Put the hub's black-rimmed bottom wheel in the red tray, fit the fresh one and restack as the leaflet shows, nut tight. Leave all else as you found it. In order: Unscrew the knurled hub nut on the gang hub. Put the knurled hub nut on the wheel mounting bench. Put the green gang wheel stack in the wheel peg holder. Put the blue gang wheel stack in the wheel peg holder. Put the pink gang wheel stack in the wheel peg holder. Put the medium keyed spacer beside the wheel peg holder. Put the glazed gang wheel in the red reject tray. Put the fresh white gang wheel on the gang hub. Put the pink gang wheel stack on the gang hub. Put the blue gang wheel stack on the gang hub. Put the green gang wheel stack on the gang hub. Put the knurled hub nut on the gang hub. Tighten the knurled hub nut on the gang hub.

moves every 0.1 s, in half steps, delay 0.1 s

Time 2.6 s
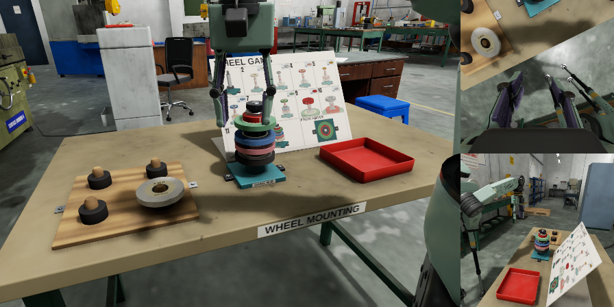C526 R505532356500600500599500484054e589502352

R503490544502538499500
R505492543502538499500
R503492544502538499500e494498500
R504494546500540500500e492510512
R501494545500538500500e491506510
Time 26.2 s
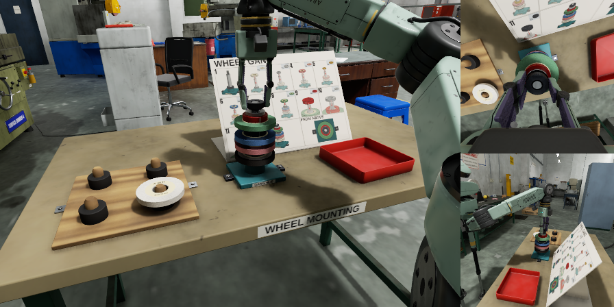C526 R513542413500600500599500516040e580517365

R500500500500408500500
R500500500500432500500
R500500500500462500500
hold
hold
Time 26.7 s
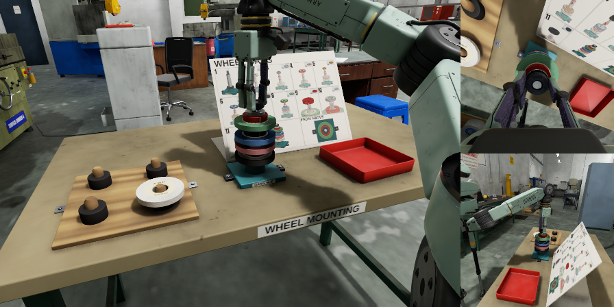C526 R513542413500600500572500569040e580518365

hold
R500500500500500500510
hold
hold
hold
hold
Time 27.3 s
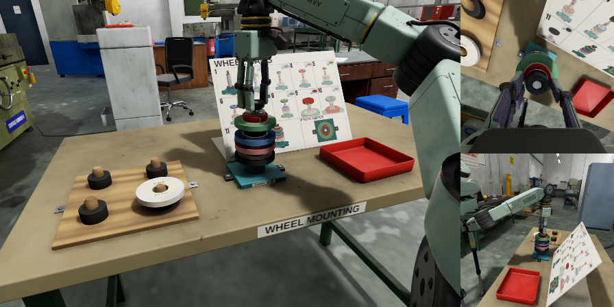C526 R513542413500600500572500569050e580518365

hold
R500500500500524500500
R500500500500566500500
R500500500500600500500
R500500500500612500500e503472486
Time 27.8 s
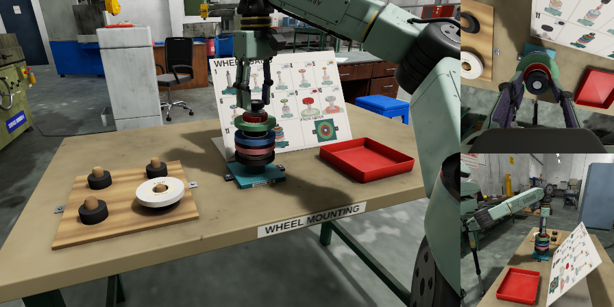C526 R513542413500600501589500545050e580517365

R500498500500612500500
R500498500500612500500
R500500500500614500500
R500500500500614500500
R500500500500614500500
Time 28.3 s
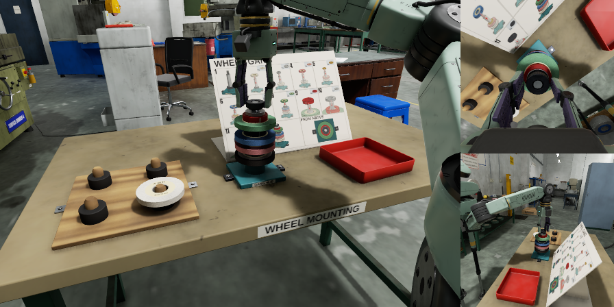C526 R513542413501600500587499450050e580511361

R500500500501614502500
R500500500501610502500e502492495
R500500500500612500500
R500500500500612500500e501504502
R500500500500612500500
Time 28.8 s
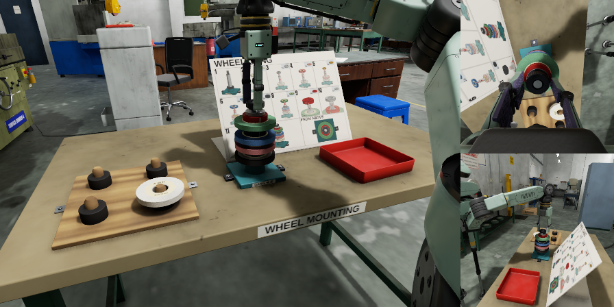C526 R513542413500600500504500400050e580506359

R500500500500612500500e502502499
R500500500500614500500e501504502
R500500500500612500500
R500500500500612500500e503504501
R500498500500614500500
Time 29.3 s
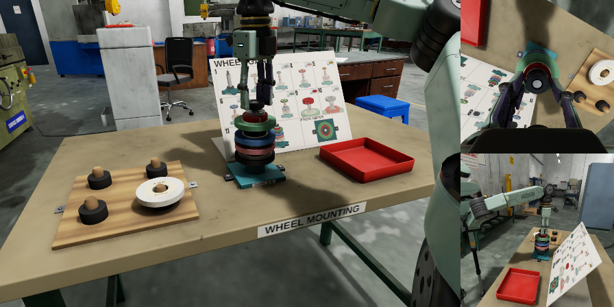C526 R513542413500600500419500442050e580506359

R500500500500612500500e502508504
R500500500500612500500
R500502500500612500500e502502499
R500500500500614500500e503502501
R500500500500614500500e503506503
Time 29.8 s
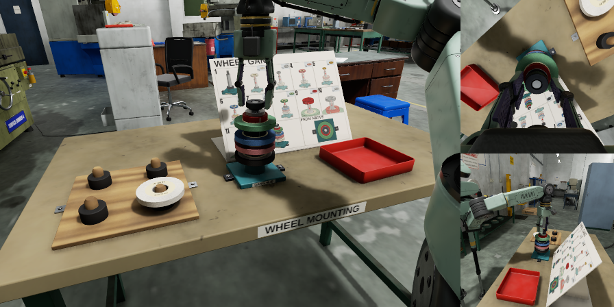C526 R513542413500600500407500537050e581506359

R500500500500614500500e501504502
R500500500500614500500
R500500500500610500500e501504502
R502500499500612500500
R500502500500600500500
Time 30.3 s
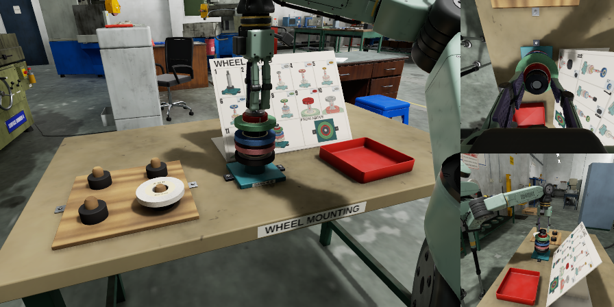C526 R513542413500600500480500598050e581507359

R500500500500580500500
R500498500500550500500
R501500502500524500500
hold
hold
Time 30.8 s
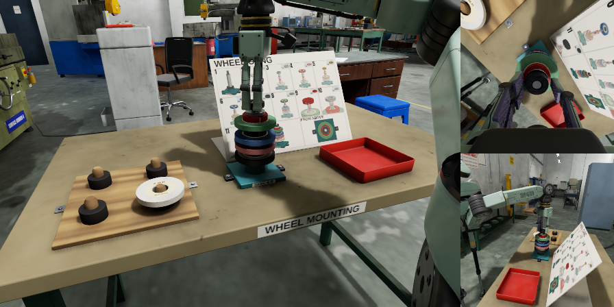C526 R513542413500600500531500595050e581504357

R500498500500500500481
hold
hold
hold
hold
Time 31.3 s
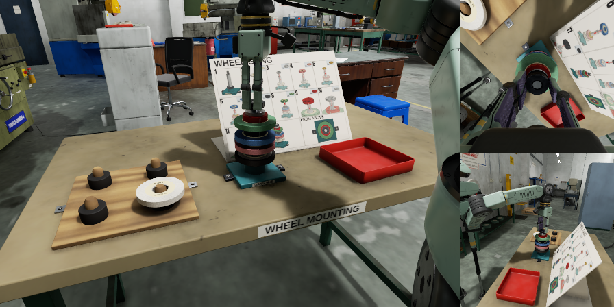C526 R513542413500600500531500595041e580504357

hold
hold
hold
R500502500500476500500e503514507
R500500500500434500500
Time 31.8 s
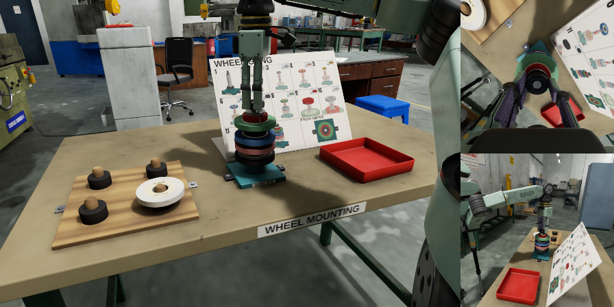C526 R513542413500600500530500595040e580504357

R500500500500400500500
R500500500500386500500
R501500502500386500500
R501500502500388500500
R501500502500388500500
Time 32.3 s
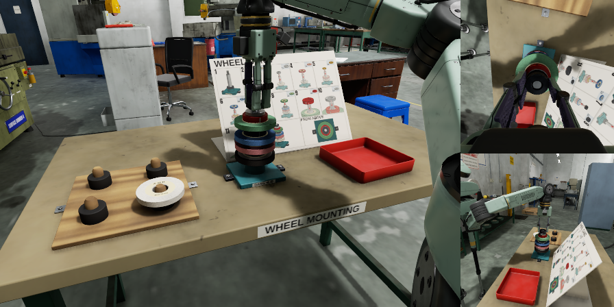C526 R513542413500600500446500584040e581510361

R501500502500386500500
R501500502500386500500
R499500503500384500500
R499500503500386500500
R499500503500388500500e498502501
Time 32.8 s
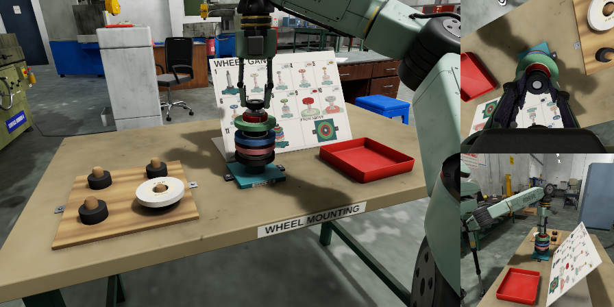C526 R513542413500600499400500499040e580515364

R499500503501390502500
R499500503501390502500e500500500
R499500503501388502500e501496497
R499500503501386502500
R499500503501388502500
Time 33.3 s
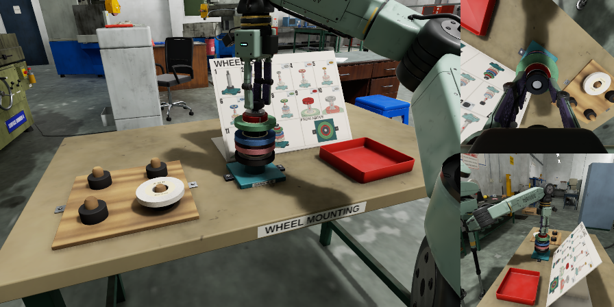C526 R513542413500600500446500416040e580516364

R497500503501388502500e501494497
R496500502501386502500
R496500502500386500500
R498500501500386500500e501496497
R498500501500386500500
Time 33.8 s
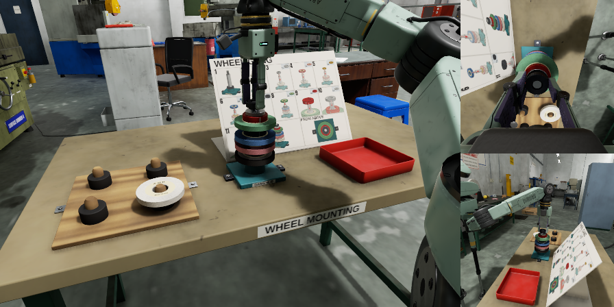C526 R513542413501600500542500409040e580517365

R498500501500388500500
R498500501498386501500e499498498
R498500501498388501500
R498500501500388500500
R497500499500386500500e502498499
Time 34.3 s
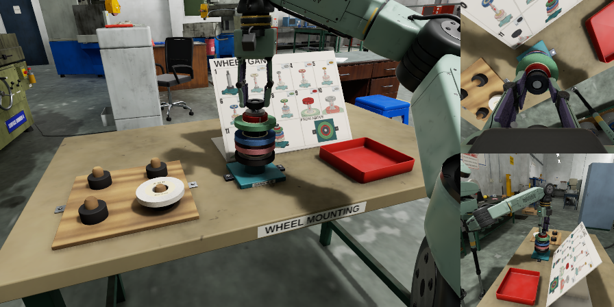C526 R513542413500600500599500486040e580516364

R497500499500388500500e502490495
R500500500500400500500
R500500500500420500500
R500500500500446500500
R500500500500476500500
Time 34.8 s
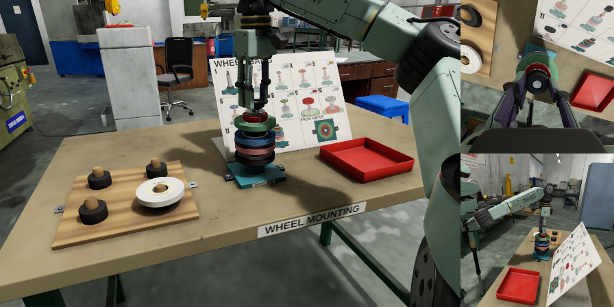C526 R513541413500600500576500564040e580517365

hold
hold
R500500500500500500510
hold
hold
hold
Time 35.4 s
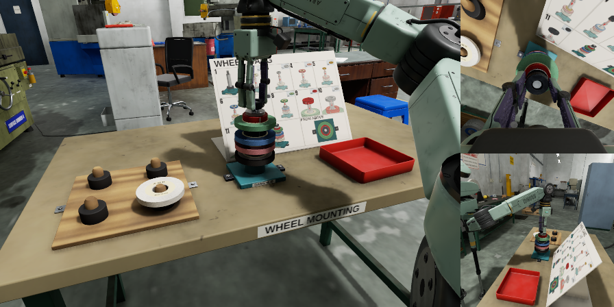C526 R513541413500600500573500569046e580518365

R500500500500508500500
R500500500500544500500
R500500500500584500500
R500500500500608500500
R500500500500614500500
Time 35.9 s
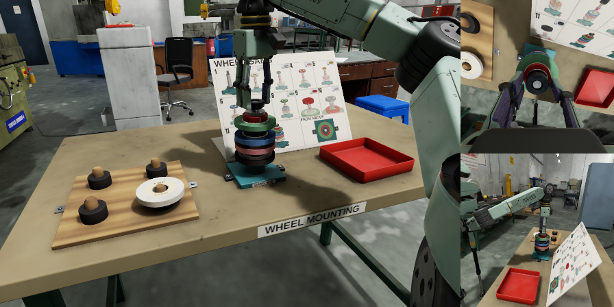C526 R513542413500600501589500546050e580516364

R500500500500614500500
R500500500500612500500
R502500499500616500500e504470483
R500500500501614502500
R500500500501614502500
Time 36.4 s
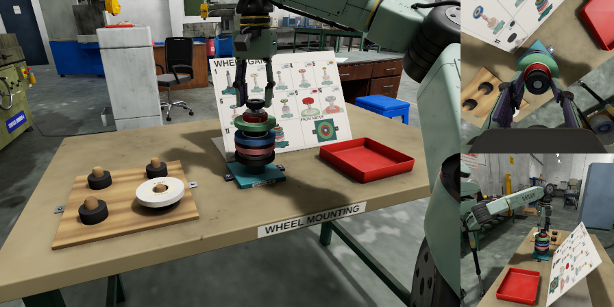C526 R513542413501600500586499450050e580510361

R500500500500612500500e499488492
R500500500500612500500e499496498
R500500500500612500500
R500500500500614500500e502502499
R500498500500614500500
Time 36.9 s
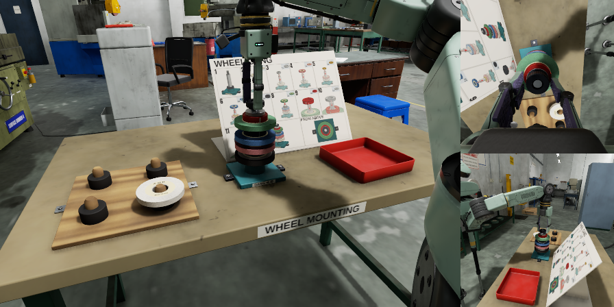C526 R513542413500600500504500400050e580506359

R500500500501614502500e502510506
R500500500500612500500
R500502500500612500500e501504502
R500500500500614500500e500502500
R499500498500614500500e502500499
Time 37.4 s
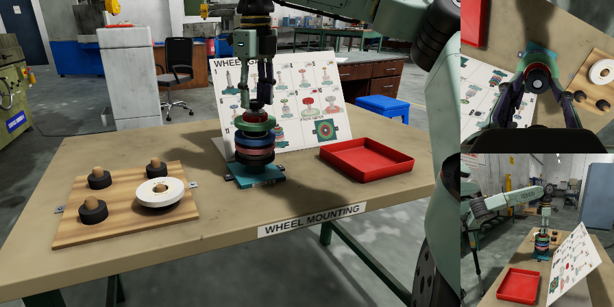C526 R513542413500600500418500443050e580506359

R500500500500614500500e503502501
R500500500500612500500
R500500500500612500500e501504502
R500500500500614500500
R500500500500614500500e501504502
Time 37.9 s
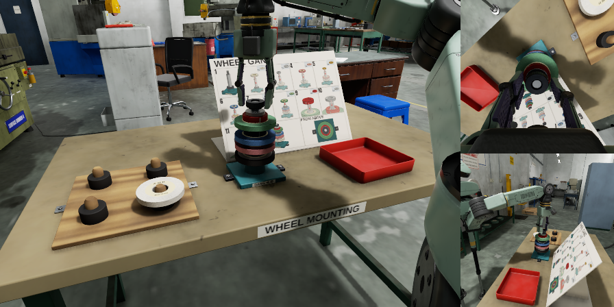C526 R513542413500600500407500538050e581506359

R500500500500612500500e500502500
R500500500500608500500
R501500502500592500500e501504502
R500498500500566500500
R500500500500536500500e500508506
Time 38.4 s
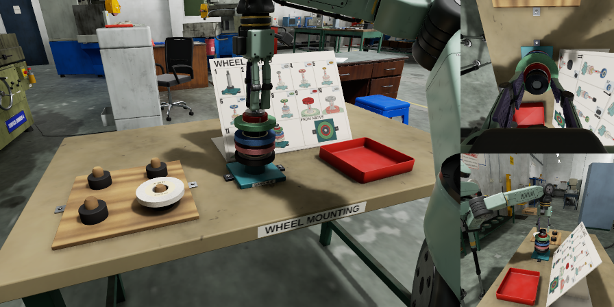C526 R513541413500600500477500597050e581506359

hold
hold
R500500500500500500481
hold
hold
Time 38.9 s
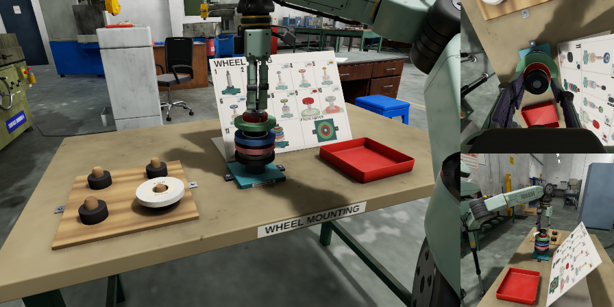C526 R513542413500600500493500600050e581507360

hold
hold
hold
hold
hold
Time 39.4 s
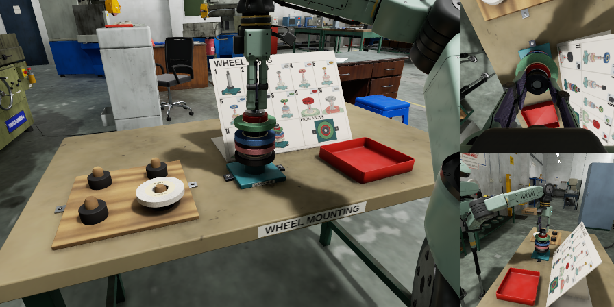C526 R513541413500600500493500600041e581507360

R500500500500492500500
R500500500500454500500
R500500500500414500500
R500500500500394500500
R500500500500390500500
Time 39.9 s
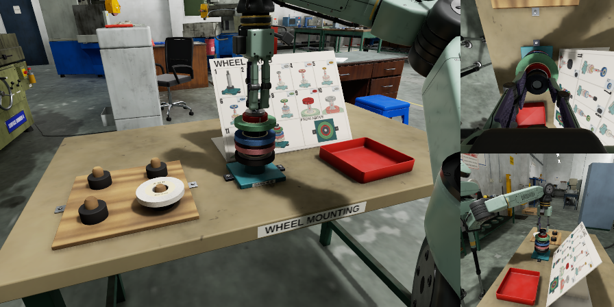C526 R513541413500600500463500593040e581509361

R501500502500388500500
R501500502500388500500
R501500502500388500500
R499500503500388500500
R499500503500388500500e497506503
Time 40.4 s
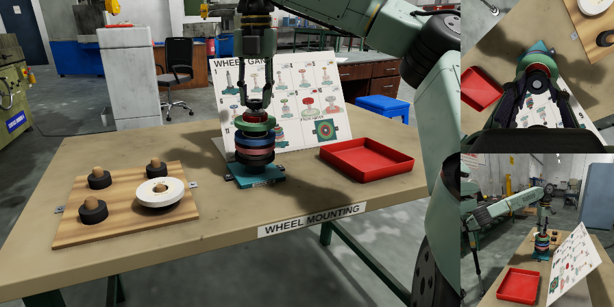C526 R513541413500600500402500520040e581515364

R499500503500384500500
R499500503500386500500
R499500503500388500500e500494496
R499500503501390502500
R499500503501388502500
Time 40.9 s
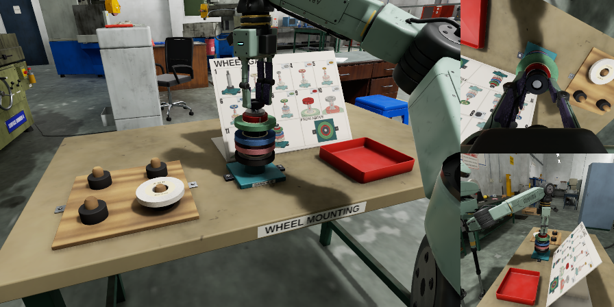C526 R513541413501600499430500428040e580516365

R499500503501386502500e501494497
R498500501501384502500
R498500501500386500500
R498500501500386500500e498500501
R498500501500388500500e500490496
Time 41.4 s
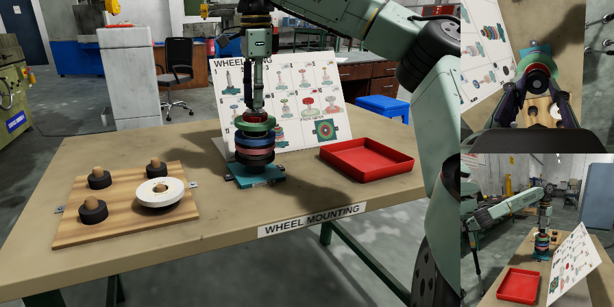C526 R513541413501600500522500403040e580517365

R498500501500388500500
R498500501500386500500e500500500
R498500501500388500500e499494498
R498500501500386500500
R498500501500388500500e500498500
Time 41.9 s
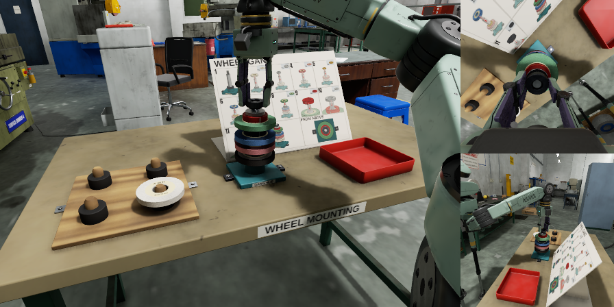C526 R513541413500600501594500466040e580516364

R498500501500384500500e499494498
R498500501500390500500
R498500501500410500500
R500500500500432500500
R500496500500464500500
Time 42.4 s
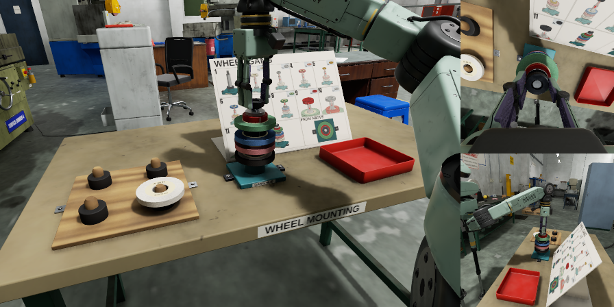C526 R513541413500600500583500556040e580517365

R500492500
R500492500
hold
R500498500
hold
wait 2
